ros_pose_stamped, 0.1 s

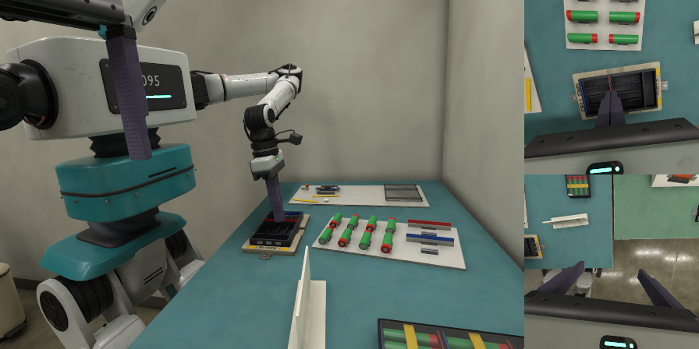R 372 -309 297, 0 0 -100, 0 -100 0, 128. L 315 195 41, 11 2 -99, 17 -99 0, 1. Base. Camera 633 -452 329, -47 85 -23, 88 46 -10
right_pose: {position: {x: 0.3716, y: -0.3092, z: 0.2972}, orientation: {x: -1.000, y: 0.000, z: 0.000, w: 0.000}}
right_gripper: {position: 0.1280}
left_pose: {position: {x: 0.3152, y: 0.1946, z: 0.0414}, orientation: {x: -0.995, y: -0.084, z: -0.053, w: 0.004}}
left_gripper: {position: 0.0006}
base: {forward: 0.0000, left: 0.0000, turn_left: 0.000}

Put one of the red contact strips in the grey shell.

right_pose: {position: {x: 0.3717, y: -0.3091, z: 0.2972}, orientation: {x: -1.000, y: 0.000, z: 0.000, w: 0.000}}
left_pose: {position: {x: 0.3152, y: 0.1946, z: 0.0414}, orientation: {x: -0.995, y: -0.084, z: -0.054, w: 0.004}}
left_gripper: {position: 0.0136}
base: {forward: 0.0001, left: 0.0001, turn_left: 0.000}
